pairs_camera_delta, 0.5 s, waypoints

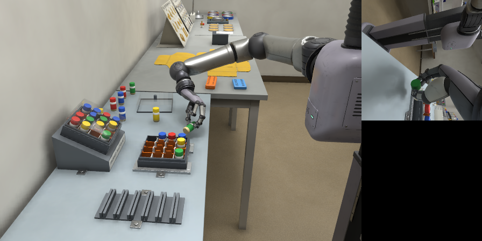R 40 11 1102, -20 98 -9, 75 10 -66, 18, tips 13 24 104, 20 55 105, 5 55 105, -9 34 49. Base. Camera 533, 0 -90 -43

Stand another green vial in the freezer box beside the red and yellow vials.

position x=-9 y=-9 z=+1 rotation rx=-3.9 ry=+20.8 rz=-12.7 grip=-14 thumb thumb_x=+1 thumb_y=+11 thumb_z=-3 index index_x=-1 index_y=-6 index_z=-1 middle middle_x=-1 middle_y=-6 middle_z=-2 ring ring_x=+0 ring_y=+1 ring_z=-2 | base forward=+0 left=+0 turn_left=+0.0
